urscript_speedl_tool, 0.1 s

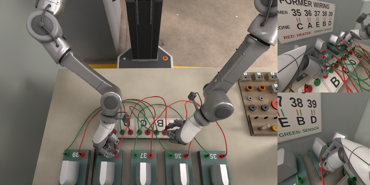R -128 745 61, 33 82 -46, -78 -5 -63, 0, tips 17 39 134, 18 59 136, 7 47 80, -11 43 71. L 90 733 148, -52 83 22, 38 0 92, 0, tips 16 -38 135, 18 -59 137, 7 -47 80, -11 -44 72. Base. Camera 844, -3 92 40, 100 4 0

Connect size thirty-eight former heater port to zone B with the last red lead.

speedl(in_tool([-0.013, -0.005, 0.019, 0.00, 0.00, 0.00]), a=5) # right
rq_move(254) # right
set_thumb([0.000, 0.000, 0.000]) # right
set_index([0.000, 0.000, 0.000]) # right
set_middle([0.000, 0.000, 0.000]) # right
set_ring([0.000, 0.000, 0.000]) # right
speedl(in_tool([-0.011, -0.002, 0.014, 0.00, 0.00, 0.00]), a=5) # left
rq_move(255) # left
set_thumb([0.003, -0.039, -0.008]) # left
set_index([0.004, 0.017, -0.017]) # left
set_middle([0.000, 0.000, 0.000]) # left
set_ring([0.000, 0.000, 0.000]) # left
set_base([0.000, 0.000, 0.00])
